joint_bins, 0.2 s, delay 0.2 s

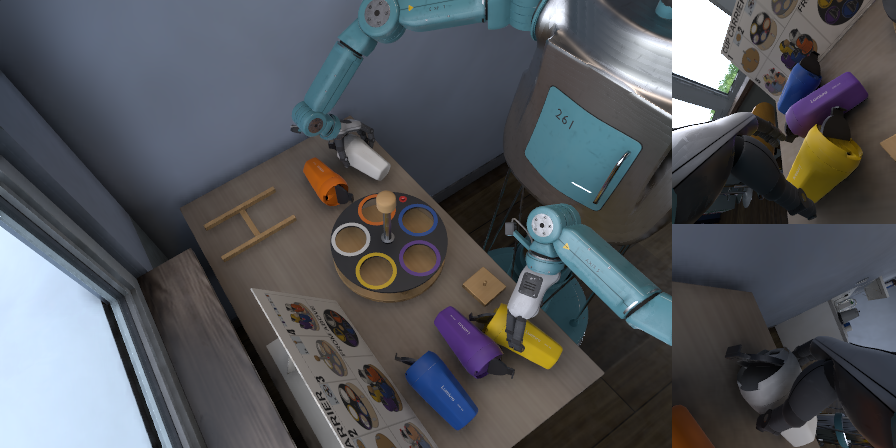R joints 81 51 -124 59 115 -89 160, 345 -460 44, -8 29 -95, -97 -26 0, 74, tips 15 3 125, 21 91 126, 4 92 125. L joints 63 31 -97 123 27 -115 104, 357 169 105, -10 28 -95, -94 -35 0, 92, tips 15 7 124, 22 -100 125, 4 -100 125. Torso joints 420. Base. Camera 768 298 1015, -21 -51 -83, -83 54 -12

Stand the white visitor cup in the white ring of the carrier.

139 136 129 141 124 121 134 157 128 128 127 128 128 128 128 128 128 128 128 128 128 128 128 128 244 128 128 128 128 128 128 128 128 128 128 128 128 128
